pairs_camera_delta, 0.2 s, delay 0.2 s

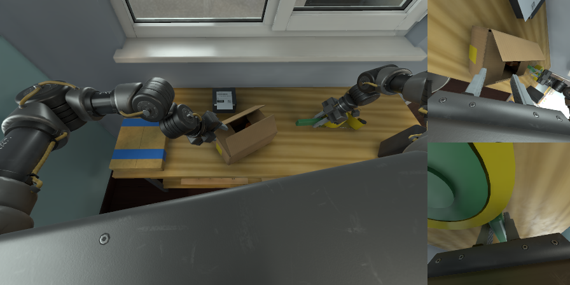R 490 -96 787, -43 45 79, 8 88 -46, 22. L 19 -35 596, 53 9 84, 68 -63 -37, 51. Base. Camera 691, 0 -46 -89

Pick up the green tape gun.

R: position x=+0 y=-29 z=-57 rotation rx=+0.2 ry=+0.5 rz=-0.3 grip=-13 | L: position x=-1 y=+1 z=-1 rotation rx=+0.1 ry=+0.0 rz=+0.0 | base forward=+0 left=+0 turn_left=+0.0
